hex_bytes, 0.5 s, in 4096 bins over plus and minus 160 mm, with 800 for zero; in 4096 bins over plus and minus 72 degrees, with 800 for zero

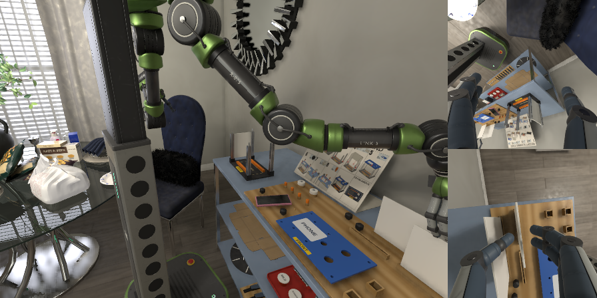R 540 381 431, -5 96 -29, -95 -14 -30, 26, tips 0 -22 145, 12 21 146, -12 21 146. L -391 258 1437, 30 94 -15, 45 0 89, 126, tips 0 75 145, 12 -74 147, -12 -74 147. Base. Camera 582, -1 34 94, 100 2 0

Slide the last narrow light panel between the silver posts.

7E2803802800800800CA1800800800800800800800800800800800800800800800000800800800800800800800800800800800800
